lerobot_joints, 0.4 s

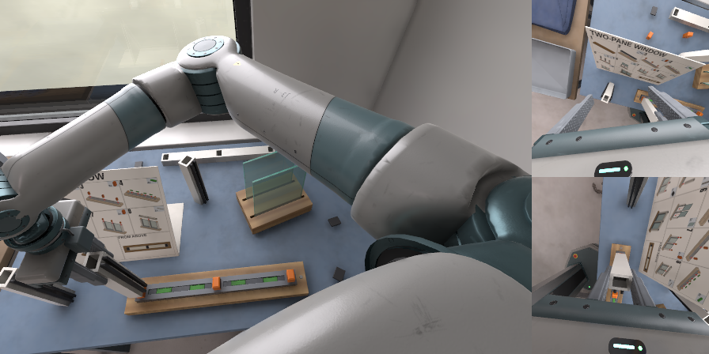R joints 84 -7 -97 100 83 -85 42, 428 174 261, 0 0 -100, 91 -42 0, 40. L joints 84 48 -72 101 89 -104 53, 610 300 402, 0 0 -100, 0 -100 0, 128. Torso joints 870. Base. Head -30 54. Camera 120 -34 806, 51 -30 -81, -50 -87 0
{"right_j1.pos": 84.0, "right_j2.pos": -6.6, "right_j3.pos": -97.2, "right_j4.pos": 99.5, "right_j5.pos": 83.0, "right_j6.pos": -84.5, "right_j7.pos": 41.5, "right_grip.pos": 31, "left_j1.pos": 84.3, "left_j2.pos": 48.0, "left_j3.pos": -72.5, "left_j4.pos": 101.2, "left_j5.pos": 88.6, "left_j6.pos": -103.7, "left_j7.pos": 52.5, "left_grip.pos": 100, "t1.pos": 870.2, "forward.pos": 0.0, "left.pos": 0.0, "turn_left.pos": 0.0, "pan.pos": -30.1, "tilt.pos": 54.0}

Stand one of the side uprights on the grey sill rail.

{"right_j1.pos": 81.8, "right_j2.pos": -6.6, "right_j3.pos": -99.2, "right_j4.pos": 98.4, "right_j5.pos": 80.6, "right_j6.pos": -83.1, "right_j7.pos": 41.0, "right_grip.pos": 23, "left_j1.pos": 84.3, "left_j2.pos": 47.9, "left_j3.pos": -72.5, "left_j4.pos": 101.1, "left_j5.pos": 88.6, "left_j6.pos": -103.7, "left_j7.pos": 52.4, "left_grip.pos": 100, "t1.pos": 870.2, "forward.pos": 0.0, "left.pos": -0.1, "turn_left.pos": 0.0, "pan.pos": -30.1, "tilt.pos": 54.0}
